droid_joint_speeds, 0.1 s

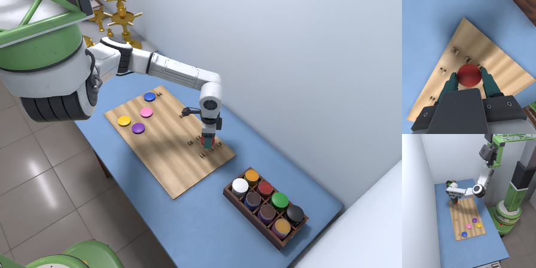R joints -56 66 110 94 -64 -74 -2, 738 14 81, 0 0 -100, -69 -72 0, 55. Torso joints 554. Base. Camera 279 -462 935, 42 47 -78, 77 -64 3

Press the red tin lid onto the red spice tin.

[0.54, -0.10, -0.21, -0.04, 0.05, -0.18, -0.43, 0.52, 0.003, 0.000, 0.000, 0.00]
